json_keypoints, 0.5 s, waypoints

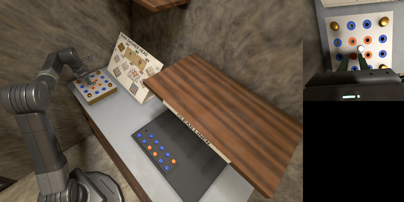R 535 424 72, 22 -4 -98, -15 -99 1, 31. Base. Camera 216 -278 803, 52 32 -79, 63 -77 10
{"arm": {"points": [509.4, 428.8, 189.2, 539.1, 449.1, 72.0, 531.3, 399.1, 72.3]}, "base": [0.0, 0.0, 0.000]}

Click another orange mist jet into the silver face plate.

{"arm": {"points": [498.3, 239.5, 206.0, 519.8, 261.5, 87.3, 511.8, 211.6, 87.4]}}
